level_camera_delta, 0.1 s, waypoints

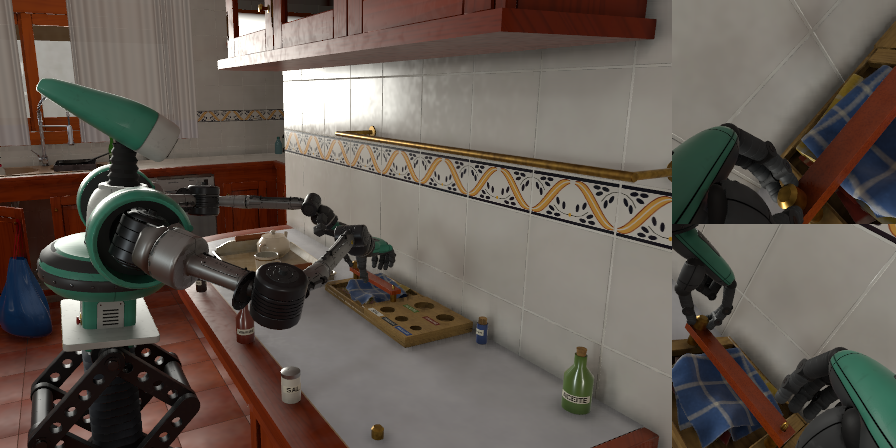R 90 465 1403, 8 92 38, 51 -37 78, 45, tips 15 17 124, 21 77 125, 4 77 125, -12 78 121, -28 79 109. L 53 514 1636, 12 99 0, -99 12 -12, 11, tips 16 -37 122, 23 -65 125, 6 -61 124, -10 -43 56, -22 -42 51. Base. Camera 591, 0 23 97, 100 1 0

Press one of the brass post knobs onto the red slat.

R500500500500500500501t500500500i500499500m500500500r499500501l500499500 L500500500500500500489t500480491i498518493m500509496r500500500l500500500 B500500500
